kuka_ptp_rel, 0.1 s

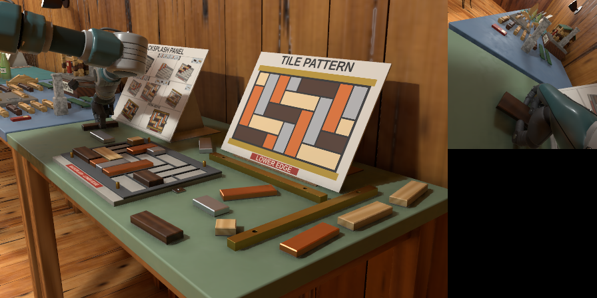R joints 73 33 -94 86 75 -37 2, 588 7 852, 1 3 -100, 58 81 3, 19, tips 17 23 106, 17 69 107, 7 44 69, -10 40 61, -21 40 56. Torso joints 717. Base. Camera -559 -1092 1232, 84 46 -29, 47 -88 -2

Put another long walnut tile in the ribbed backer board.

PTP_REL {A1 0.43, A2 0.04, A3 -0.21, A4 0.13, A5 0.30, A6 -0.07, A7 0.08}
GRIP(4.1)
SET_middle({middle_x 0.0, middle_y 0.1, middle_z -1.9})
SET_ring({ring_x 0.0, ring_y 0.5, ring_z -1.7})
SET_little({little_x -0.2, little_y 0.6, little_z -1.3})
